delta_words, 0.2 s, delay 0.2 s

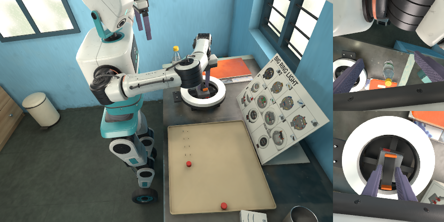R 118 687 842, 0 100 0, 98 0 20, 33. L -169 447 1037, 0 100 0, -41 0 91, 128. Base. Camera 789, -8 71 70, 99 11 0

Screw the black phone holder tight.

R right 0 cw 26 B500500500
